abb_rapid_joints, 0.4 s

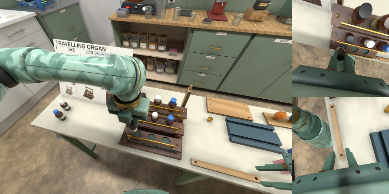R joints 51 118 -90 132 128 -39 -80, 219 -391 56, 12 46 -88, 97 -24 0, 33. L joints 100 23 -90 123 125 -110 123, 363 48 156, 0 1 -100, -22 -97 -1, 19. Torso joints 268. Base. Head 0 50. Camera 172 -1 518, 64 0 -77, 0 -100 0
T_ROB_R: MoveAbsJ [51.0,117.6,-89.8,132.5,127.7,-38.5,-80.0], vmax, fine, tool0;
T_ROB_R: g_MoveTo 33.2;
T_ROB_L: MoveAbsJ [100.1,22.6,-90.1,122.8,125.3,-110.4,123.1], vmax, fine, tool0;
T_ROB_L: g_MoveTo 19.3;
Set_torso [268.0];
Set_base [0.0,0.0,0.0];
Set_head [0.0,49.9];

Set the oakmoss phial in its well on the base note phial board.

T_ROB_R: MoveAbsJ [51.0,117.6,-89.8,132.4,127.8,-38.6,-80.0], vmax, fine, tool0;
T_ROB_L: MoveAbsJ [99.8,19.6,-90.3,120.4,124.3,-109.6,123.3], vmax, fine, tool0;
T_ROB_L: g_MoveTo 1.3;
Set_base [-0.1,-0.2,0.0];
